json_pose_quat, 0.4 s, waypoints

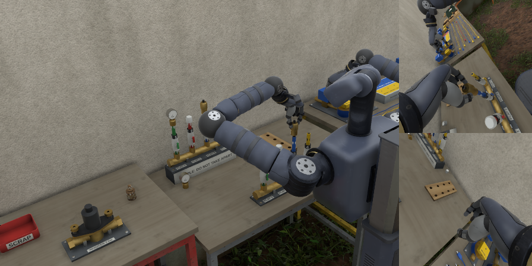R 503 -390 254, 0 1 -100, 87 49 0, 23, tips 15 21 124, 15 73 126, 6 43 74, -10 40 66, -22 39 59. L 391 -42 287, 0 0 -100, -10 100 0, 14, tips 15 -27 124, 15 -69 125, 7 -45 62, -10 -43 56, -22 -42 51. Base. Camera -756 1034 1173, 75 -42 -50, -53 -85 -8
{"right": {"position": [0.503, -0.390, 0.254], "rotation": [0.001, -0.504, -0.864, -0.003], "gripper": 0.023, "thumb": [0.015, 0.021, 0.124], "index": [0.015, 0.073, 0.126], "middle": [0.006, 0.043, 0.074], "ring": [-0.010, 0.040, 0.066], "little": [-0.022, 0.039, 0.059]}, "left": {"position": [0.391, -0.042, 0.287], "rotation": [0.000, 0.048, -0.999, -0.001], "gripper": 0.014, "thumb": [0.015, -0.027, 0.124], "index": [0.015, -0.069, 0.125], "middle": [0.007, -0.045, 0.062], "ring": [-0.010, -0.043, 0.056], "little": [-0.022, -0.042, 0.051]}, "base": [0.000, 0.000, 0.000]}

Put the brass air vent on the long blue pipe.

{"right": {"position": [0.502, -0.390, 0.254], "middle": [0.006, 0.044, 0.074], "little": [-0.021, 0.039, 0.059]}, "left": {"position": [0.387, -0.041, 0.273], "rotation": [0.003, 0.048, -0.999, -0.004], "gripper": 0.000, "thumb": [0.016, -0.039, 0.121], "index": [0.017, -0.057, 0.122], "middle": [0.007, -0.044, 0.063], "little": [-0.021, -0.041, 0.051]}}
